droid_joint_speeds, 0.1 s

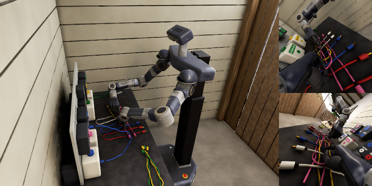R joints 42 43 -62 63 92 -81 -87, 495 -120 19, 0 31 -95, -1 95 31, 0, tips 33 78 94, 29 110 121, 6 41 64, -10 38 59, -22 37 54. L joints 40 79 -111 83 113 -41 -55, 475 79 41, 1 0 -100, -12 99 0, 0, tips 18 -40 106, 19 -55 107, 6 -45 63, -10 -43 56, -22 -41 51. Torso joints 605. Base. Camera 652 1220 1014, -22 -83 -51, -97 24 2

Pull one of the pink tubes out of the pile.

[-0.06, -0.05, 0.01, -0.15, -0.02, 0.05, -0.15, 1.00, 0.000, 0.000, 0.000, 0.000, 0.000, 0.000, 0.000, 0.000, 0.000, 0.000, 0.000, 0.000, 0.000, 0.000, 0.000, 0.00, 0.00, 0.00, 0.00, 0.00, 0.00, 0.00, 1.00, 0.000, 0.000, 0.000, 0.000, 0.000, 0.000, 0.000, 0.000, 0.000, 0.000, 0.000, 0.000, 0.000, 0.000, 0.000, 0.000, 0.000, 0.000, 0.00]
